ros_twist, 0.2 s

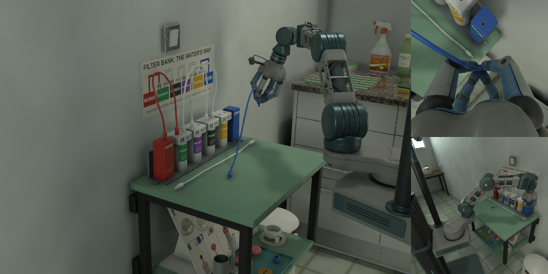R 681 -50 179, 28 19 -94, 30 -95 -11, 7, tips 0 -16 155, 18 0 156, 0 9 156, -8 0 156. Camera -655 1367 719, 72 -61 -34, -65 -76 1

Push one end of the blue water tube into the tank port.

twist: {linear: {x: 0.095, y: 0.135, z: 0.048}, angular: {x: 0.53, y: 0.03, z: -0.40}}
gripper: {position: 0.000}
thumb: {thumb_x: 0.000, thumb_y: 0.000, thumb_z: 0.000}
index: {index_x: 0.000, index_y: 0.000, index_z: 0.000}
middle: {middle_x: 0.000, middle_y: 0.000, middle_z: 0.000}
ring: {ring_x: 0.000, ring_y: 0.000, ring_z: 0.000}
